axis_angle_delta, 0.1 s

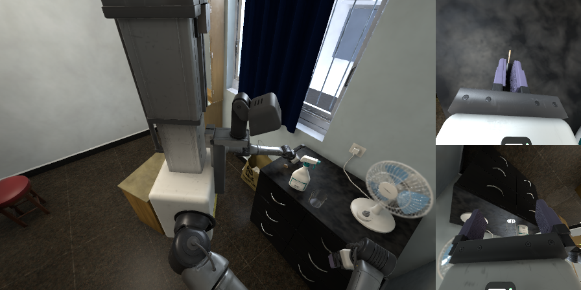R 587 -154 1033, 9 19 -98, -100 4 -9, 94. L 649 578 824, 75 16 -64, 20 -98 0, 12. Base. Camera 147 -416 1790, -9 76 -65, 99 10 -1

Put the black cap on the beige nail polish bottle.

right position: 0.0 0.0 0.0
left position: 0.0 0.0 0.5; rotation: -0.71 0.44 0.55 0.4; gripper: 0.0
base: 0.0 0.0 0.0
